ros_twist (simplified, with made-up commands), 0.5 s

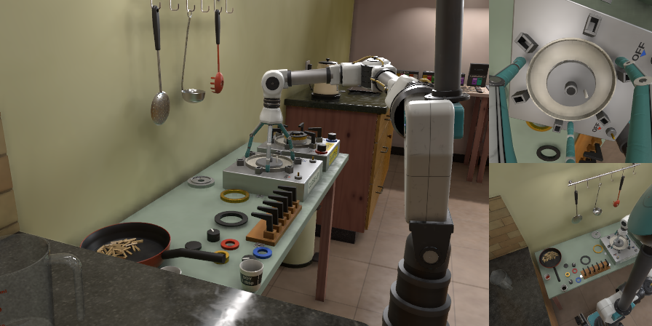R 523 -457 863, 1 1 -100, -95 31 -1, 175, tips 0 -100 197, 87 50 198, -86 50 198. Camera 142 1017 1357, 29 -90 -31, -95 -31 1

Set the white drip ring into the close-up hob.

twist: {linear: {x: 0.000, y: -0.001, z: 0.055}, angular: {x: 0.00, y: 0.00, z: 0.00}}
gripper: {position: 0.150}
thumb: {thumb_x: 0.000, thumb_y: 0.049, thumb_z: 0.014}
index: {index_x: -0.049, index_y: -0.030, index_z: 0.015}
middle: {middle_x: 0.049, middle_y: -0.029, middle_z: 0.015}
